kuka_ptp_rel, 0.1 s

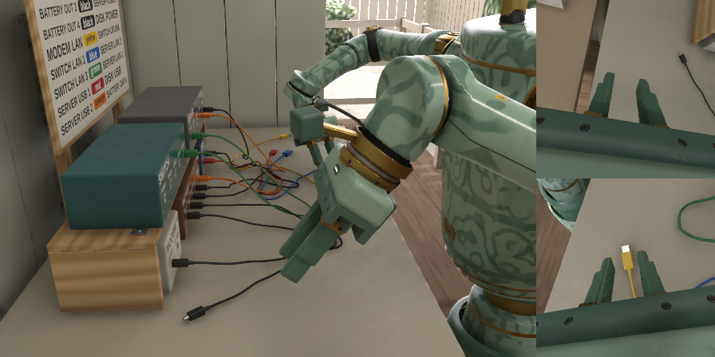R joints 104 72 -109 118 142 -81 -62, 363 -245 884, -29 49 -82, 86 51 1, 31. L joints 37 85 -7 126 104 -95 66, 482 405 1041, 58 0 -82, 0 -100 0, 30. Torso joints 258. Base. Camera 506 859 1324, 0 -92 -39, -100 1 -2

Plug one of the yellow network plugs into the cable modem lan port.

L: PTP_REL {A1 0.05, A2 -0.04, A3 -0.03, A4 -0.01, A5 0.00, A6 -0.05, A7 0.01}
